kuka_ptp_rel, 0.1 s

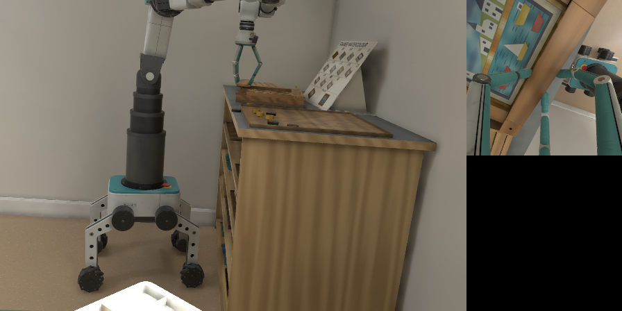R joints 107 44 -102 126 -87 82 98, 373 -101 868, 0 0 -100, -95 31 0, 47, tips 0 -31 200, 24 16 200, -25 16 200. Torso joints 272. Base. Camera -105 -1951 1016, 24 94 -23, 97 -22 8

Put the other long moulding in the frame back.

PTP_REL {A1 -0.14, A2 0.06, A3 -0.09, A4 -0.01, A5 -0.20, A6 -0.09, A7 -0.05}
GRIP(32.5)
